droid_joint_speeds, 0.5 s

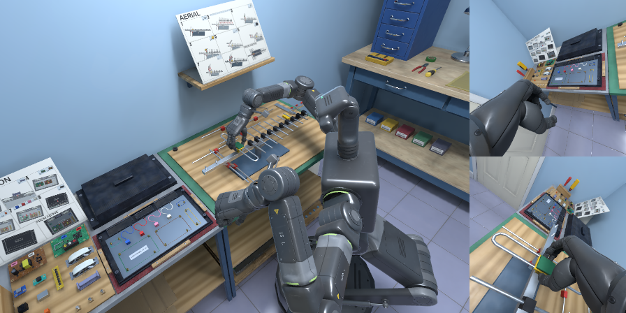R joints 118 53 -91 107 105 -62 -1, 498 -139 965, 0 2 -100, 56 83 2, 31, tips 15 23 124, 24 70 126, 7 70 125, -10 42 56, -22 42 51. L joints 142 80 -73 121 95 -106 45, 360 360 1122, 10 0 -99, -99 -10 -10, 15, tips 15 -26 124, 16 -68 125, 6 -44 74, -10 -40 66, -22 -40 60. Torso joints 170. Base. Camera 181 768 1739, 26 -71 -66, -95 -30 -6

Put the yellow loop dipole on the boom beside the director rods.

[-0.05, 0.06, 0.00, 0.07, -0.05, 0.08, -0.01, 0.83, 0.000, 0.000, 0.000, 0.000, 0.000, 0.000, 0.000, 0.000, 0.000, 0.000, 0.000, 0.000, 0.000, 0.000, 0.000, 0.00, 0.00, 0.00, 0.00, 0.00, 0.00, 0.00, 0.85, 0.000, 0.000, 0.000, 0.000, 0.000, 0.000, 0.000, 0.000, 0.000, 0.000, 0.000, 0.000, 0.000, 0.000, 0.000, 0.000, 0.000, 0.000, 0.000]
